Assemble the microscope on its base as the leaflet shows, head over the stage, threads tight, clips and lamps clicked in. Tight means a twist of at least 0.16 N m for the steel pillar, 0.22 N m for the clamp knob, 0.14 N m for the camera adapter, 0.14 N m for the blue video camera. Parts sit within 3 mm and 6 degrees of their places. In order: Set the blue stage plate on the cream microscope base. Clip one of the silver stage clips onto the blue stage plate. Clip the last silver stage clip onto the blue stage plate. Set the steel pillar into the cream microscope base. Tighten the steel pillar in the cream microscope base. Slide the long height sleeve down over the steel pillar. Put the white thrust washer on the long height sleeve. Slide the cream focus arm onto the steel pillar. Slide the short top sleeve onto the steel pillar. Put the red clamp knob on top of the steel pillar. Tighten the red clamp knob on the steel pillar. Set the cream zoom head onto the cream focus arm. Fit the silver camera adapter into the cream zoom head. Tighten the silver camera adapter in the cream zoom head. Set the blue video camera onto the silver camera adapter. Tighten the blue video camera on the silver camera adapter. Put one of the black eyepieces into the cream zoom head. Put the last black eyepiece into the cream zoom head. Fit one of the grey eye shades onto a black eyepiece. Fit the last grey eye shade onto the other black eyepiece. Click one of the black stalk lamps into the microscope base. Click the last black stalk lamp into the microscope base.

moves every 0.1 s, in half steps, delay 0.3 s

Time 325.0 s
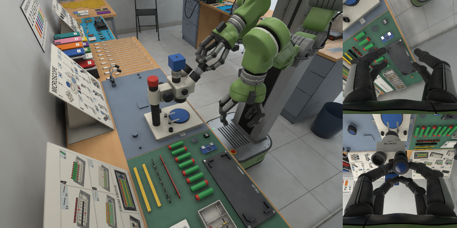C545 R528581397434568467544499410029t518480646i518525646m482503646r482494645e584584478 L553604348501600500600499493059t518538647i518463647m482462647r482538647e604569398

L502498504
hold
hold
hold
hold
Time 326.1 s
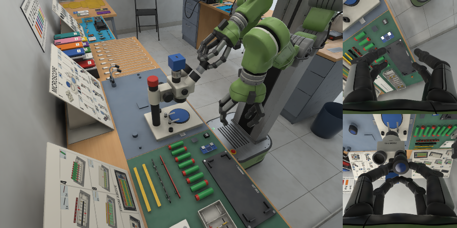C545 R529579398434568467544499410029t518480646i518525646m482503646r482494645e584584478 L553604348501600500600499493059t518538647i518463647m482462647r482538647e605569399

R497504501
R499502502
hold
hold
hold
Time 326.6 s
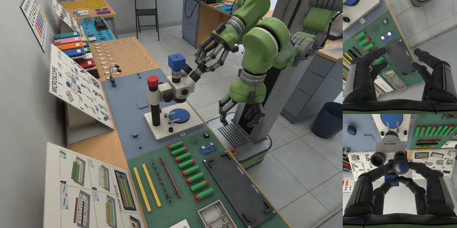C545 R527582396434568468543499410029t518480646i518525646m482503646r482494645e584584477 L553604348501600500600499493059t518538647i518463647m482462647r482538647e605569399

R496506500
R488514497
R488514497
R491510499
hold
hold
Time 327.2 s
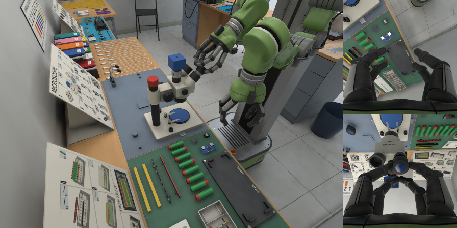C545 R526584396434568468543499410029t518480646i518525646m482503646r482494645e583585477 L553604348501600500600499493059t518538647i518463647m482462647r482538647e605569399

R499500502
hold
Rt500520492i499469487m500472482r500528483
Rt500507498i500489497m500490495r500510496
Rt500499500i500500501m500501500r500499500
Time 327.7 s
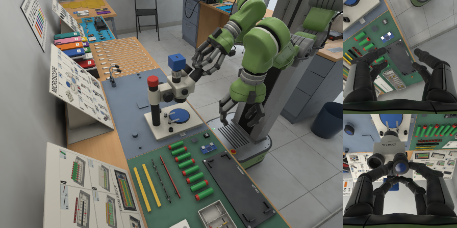C545 R524585395434568468543499410029t518480646i518525646m482503646r482494645e583586477 L553604348501600500600499493059t518538647i518463647m482462647r482538647e605569399

Rt500499500i500501500m500501500
Rt500499500i500501500m500501500r500499500
Rt500498499i500502499m500501499r500499499
Rt500494500i500505500m500506500r500493500
Rt500489500i500510500m500517500r500483500
R502498504t500493501i500507501m500521501r500482501
Rt500498500i500503500m500517500
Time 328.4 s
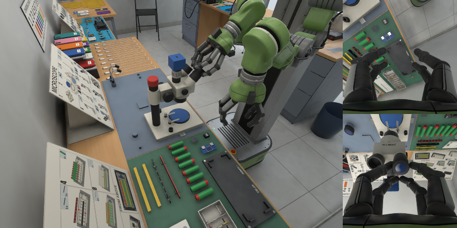C545 R524585395434568468543499410036t518476646i518528646m482506646r482491646e583586477 L553604348501600500600499493059t518538647i518463647m482462647r482538647e604569399

R502496504t500502500i500498500r500493500
R515484510t500503500i500496500m500504500
R527472517t501500500i500498500m500504500r500497500
R531466522t500499500i500497500
R524470526501502498500m500502500r500498500
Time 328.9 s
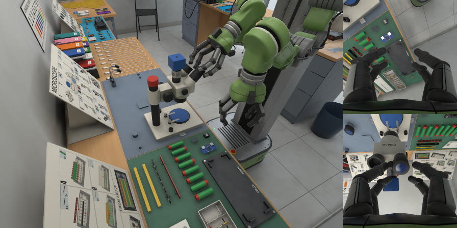C545 R525585395434568468543499410049t518470646i518534647m482528646r482472646e583586477 L553604348501600500600499493059t518538647i518463647m482462647r482538647e605569399

R500476542500508488500
R473484559498512477500
R454494570496518472500
R447502573497520467500
R449508570498522466500
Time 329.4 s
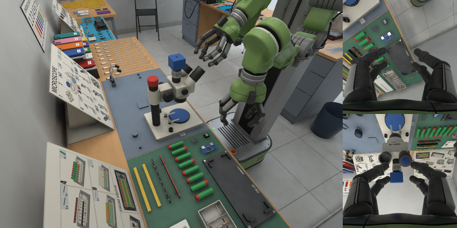C545 R529577403437571469540496408046t518469646i518531647m482531646r482469646e584583479 L553604348501600500600499493059t518538647i518463647m482462647r482538647e605569399

R450512565500522467500
R450518558500524469500
R447524554502524471500
R445532551503524469500
R441542546505524470500
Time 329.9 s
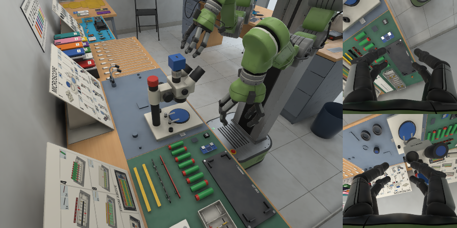C545 R515580421455586477520485403046t518469646i518531647m482531646r482469646e574578484 L553604348501600500600499493059t518538647i518463647m482462647r482538647e605569399

R432552540504524472500
R427560537505524473500
R426566532506524475500
R425572529507522478500
R428578526504520482500
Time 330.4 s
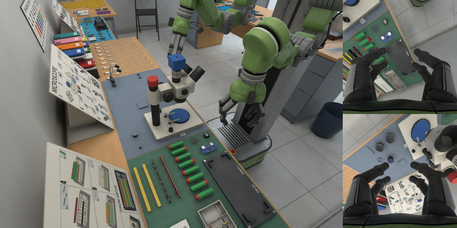C545 R500592433477596488493486401046t518469646i518531647m482531646r482469646e562574485 L553604348501600500600499493059t518538647i518463647m482462647r482538647e605569399

R431582521505518484500
R436586516505516489500
R445592513504512490500
R459592510501510494500
R472586506502506497500
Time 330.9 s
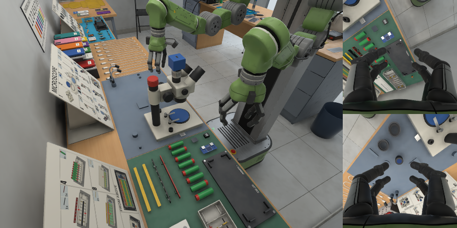C545 R481612439495600497473496404046t518469646i518531647m482531646r482469646e545575484 L553604348501600500600499493059t518538647i518463647m482462647r482538647e605569399

R487566502
R497544501
R503522499498500503500
R504510500
hold
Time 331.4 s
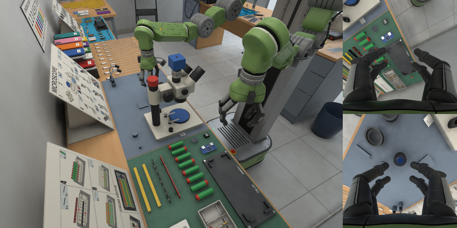C545 R472634441502600500467501406046t518469646i518531647m482531646r482469646e537577482 L553604348501600500600499493059t518538647i518463647m482462647r482538647e605569399

hold
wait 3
R502496501
hold
R502498501
hold
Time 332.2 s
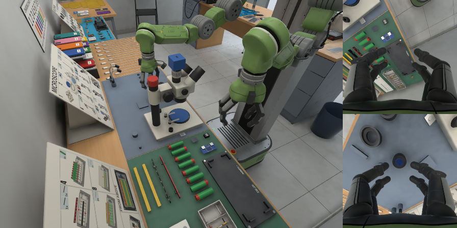C545 R472636441500600500467500406046t518469646i518531647m482531646r482469646e537578483 L553604348501600500600499493059t518538647i518463647m482462647r482538647e605569399

hold
R502514504
R504530505
R504536505
R501530503499500502500
R502516501
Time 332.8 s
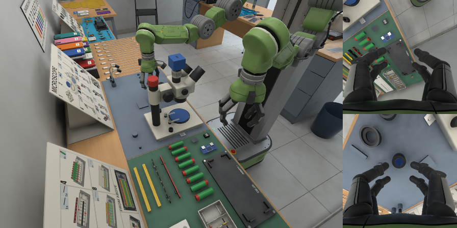C545 R472637441500600500467500406046t518469646i518531647m482531646r482469646e537578483 L553604348501600500600499493059t518538647i518463647m482462647r482538647e605569399

R503504502
hold
Rt500502500i500497500m500498500r500503500
Rt500505500i500495500m500495500r500505500
Ri500495500
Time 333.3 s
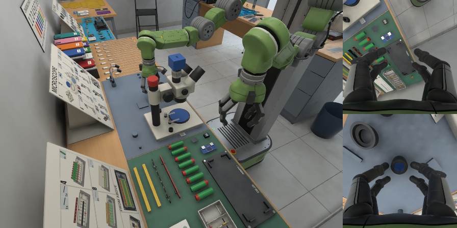C545 R472643441500600500467500406046t518469646i518531647m482531646r482469646e538580483 L553604348501600500600499493059t518538647i518463647m482462647r482538647e605569399

Rt500505500i500495500m500495500r500505500
Rt500504500i500495500m500495500r500505500
Rt500505500i500495500m500496500r500505500
Rt500499500i500499500m500496500r500505500
Rm500496500r500505500
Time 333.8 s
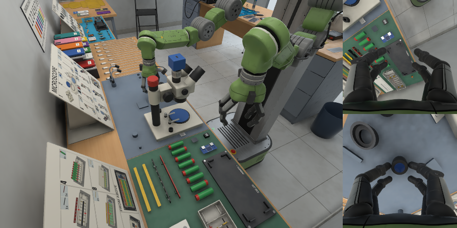C545 R472643441500600499467499406035t518474646i518526647m482526646r482474646e538581483 L553604348501600500600499493059t518538647i518463647m482462647r482538647e605569399

Rm500496500r500505500
Rm500496500r500505500
Rm500496500r500505500
Rm500496500r500505500
Rm500496500r500505500
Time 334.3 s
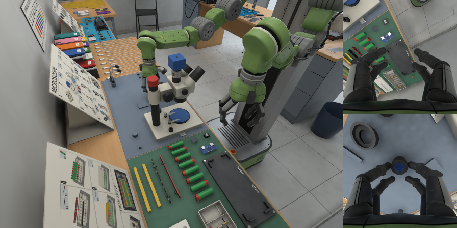C545 R473643441500600499467499406035t518474647i518525647m482520646r482481646e538581483 L553604348501600500600499493059t518538647i518463647m482462647r482538647e605569399

Rm500496500r500505500
Rm500496500r500505500
Rm500495500r500505500
Rm500495500r500505500
Rm500495500r500504500
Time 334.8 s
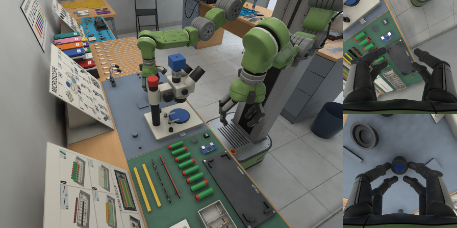C545 R473643441500600499467499406035t518474647i518525647m482514646r482489647e538581483 L553604348501600500600499493059t518538647i518463647m482462647r482538647e605569399

Rm500495500r500503500
Rt500501500i500498500m500499500
Rt500511497i500483495m500485493r500516492
Rt500522492i500468486m500472482r500529481
Rt500528487i500460478m500464473r500536472
Ri500462479m500465474r500535473
Rt500528487i500461479m500465475r500536474
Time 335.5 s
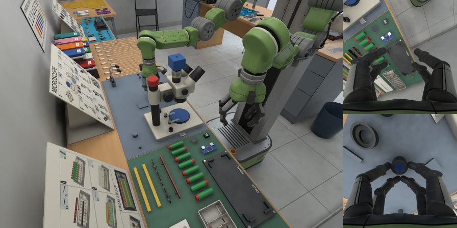C545 R473643441500600499467499406032t518475646i518523647m482507647r482495647e538581483 L553604348501600500600499493059t518538647i518463647m482462647r482538647e605569399

hold
hold
R501478503
R501458503
R503432502499500502500
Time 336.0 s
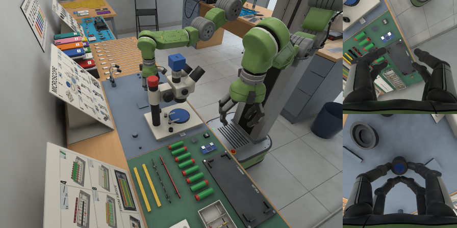C545 R473643441500600500467500406029t518477646i518522646m482506645r482497645e538581483 L553604348501600500600499493059t518538647i518463647m482462647r482538647e605569399

R509414501497500505500
R515398498497500508500
R524390496496500510500
R533388492495500511500
R541392490494500513500
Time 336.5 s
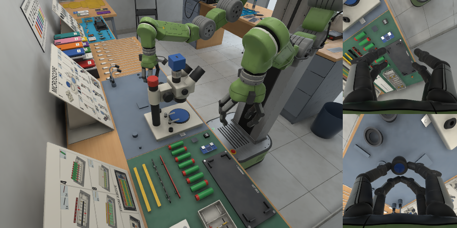C545 R473628441497600498467497406029t518477646i518522646m482506645r482497646e539579483 L553604348501600500600499493059t518538647i518463647m482462647r482538647e605569399

R551398487493500515500
R560400483492500516500
R569408479492500516500
R576414477491500518500
R585424473489500521500
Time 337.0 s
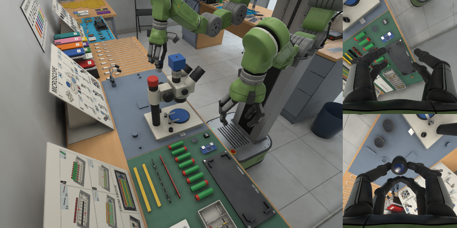C545 R483600438484598492468487406029t518477646i518522646m482506645r482497646e546576484 L553604348501600500600499493059t518538647i518463647m482462647r482538647e605569399

R592430470490502524500
R597442466489502526500
R599452462488500528500
R598466460486500529500
R594482455484500533500
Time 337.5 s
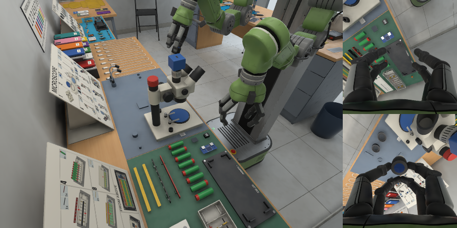C545 R504579430464592483471472409029t518477646i518522646m482506645r482497646e562574484 L553604348501600500600499493059t518538647i518463647m482462647r482538647e605569399

R570504456485500531500
R539520463487500525500
R509526475490500515500
R490524486495500508500
R489516495
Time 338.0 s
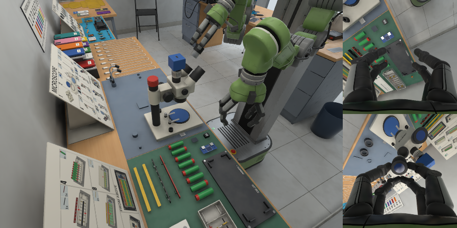C545 R525574418440575472482453413029t518477646i518522646m482506645r482497646e579586481 L553604348501600500600499493059t518538647i518463647m482462647r482538647e604569398

R496506500
hold
hold
hold
hold
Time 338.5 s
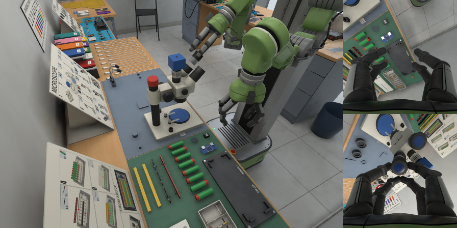C545 R523579415436571470485450415029t518477646i518522646m482506645r482497646e581593481 L553604348501600500600499493059t518538647i518463647m482462647r482538647e604569399

hold
hold
hold
R501498506
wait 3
R498504499501500503500
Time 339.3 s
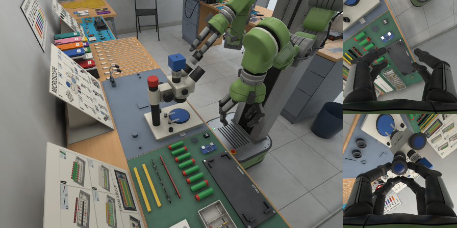C545 R523579415436571470485450415029t518477646i518522646m482506645r482497646e581593481 L553604348501600500600499493059t518538647i518463647m482462647r482538647e605569399

R495508497500502504500
R493508496500502504500
R494506499
R494508501
R494508501
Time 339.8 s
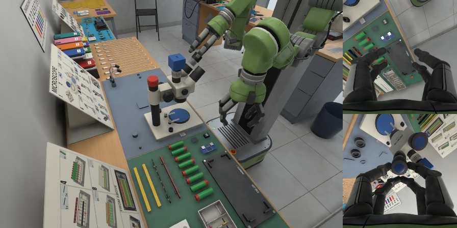C545 R522580414434569470485450415029t518477646i518522646m482506645r482497646e581594481 L553604348501600500600499493059t518538647i518463647m482462647r482538647e605569399

R493506500
R494504499
R497502501
hold
hold
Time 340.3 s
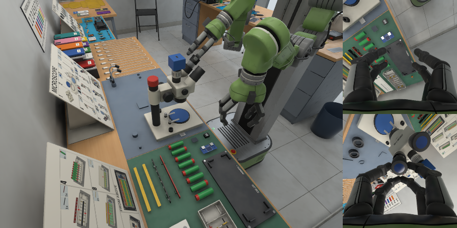C545 R520582413434569471485450415029t518477646i518522646m482506645r482497646e580595481 L553604348501600500600499493059t518538647i518463647m482462647r482538647e605569399

R493506500
R486514496
R486514496
R492510497
R497504501
